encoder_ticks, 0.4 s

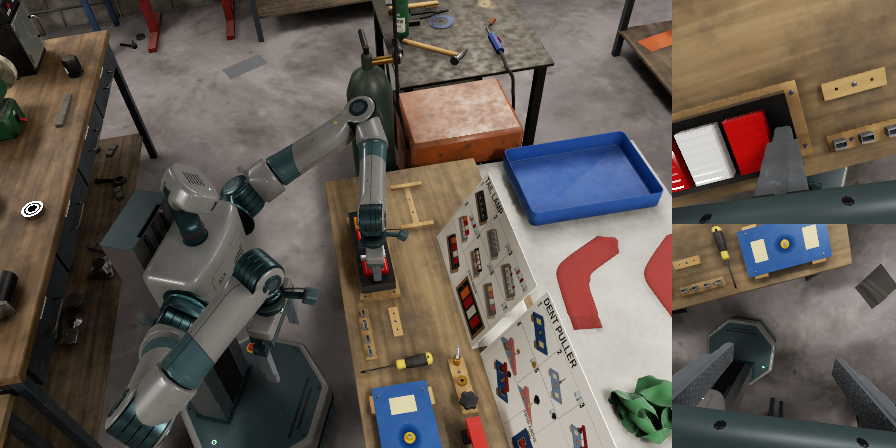R joints 148 48 -101 100 -45 115 -122, 416 -300 446, 0 0 -100, 0 -100 0, 128. L joints 115 40 -112 125 102 -74 95, 487 176 78, 1 0 -100, 26 -96 1, 0. Torso joints 628. Base. Camera 805 -856 1541, -25 62 -75, 96 26 -11
3735,2597,902,3183,1541,3356,662,128,3357,2506,769,3468,3210,1201,3124,0,628,0,0,2048

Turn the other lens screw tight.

3734,2596,901,3181,1541,3357,661,128,3319,2509,805,3457,3197,1172,2461,0,627,0,0,2048
